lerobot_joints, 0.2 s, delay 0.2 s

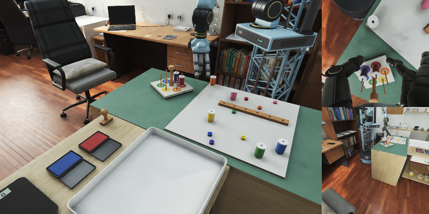R joints 0 31 20 127 -25 25 -39, 546 147 907, 0 0 -100, 20 98 0, 62, tips 0 -44 176, 30 123 159, 0 42 178, -30 124 158. Torso joints 539. Base. Camera 1014 1182 1390, -19 -81 -56, -97 24 -2
{"j1.pos": 0.0, "j2.pos": 31.2, "j3.pos": 19.7, "j4.pos": 127.1, "j5.pos": -24.6, "j6.pos": 24.9, "j7.pos": -39.3, "grip.pos": 41, "thumb_x.pos": 0.0, "thumb_y.pos": -43.8, "thumb_z.pos": 175.8, "index_x.pos": 30.3, "index_y.pos": 122.7, "index_z.pos": 158.6, "middle_x.pos": 0.0, "middle_y.pos": 41.6, "middle_z.pos": 178.0, "ring_x.pos": -30.3, "ring_y.pos": 123.8, "ring_z.pos": 157.9, "t1.pos": 538.7, "forward.pos": 0.0, "left.pos": 0.0, "turn_left.pos": 0.0}

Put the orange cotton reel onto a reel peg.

{"j1.pos": -5.4, "j2.pos": 27.9, "j3.pos": 18.0, "j4.pos": 137.9, "j5.pos": -27.9, "j6.pos": 17.5, "j7.pos": -36.0, "grip.pos": 41, "thumb_x.pos": 0.0, "thumb_y.pos": -44.5, "thumb_z.pos": 175.9, "index_x.pos": 30.3, "index_y.pos": 123.6, "index_z.pos": 157.7, "middle_x.pos": 0.0, "middle_y.pos": 42.1, "middle_z.pos": 178.0, "ring_x.pos": -30.3, "ring_y.pos": 124.4, "ring_z.pos": 157.4, "t1.pos": 538.6, "forward.pos": 0.0, "left.pos": 0.0, "turn_left.pos": 0.0}
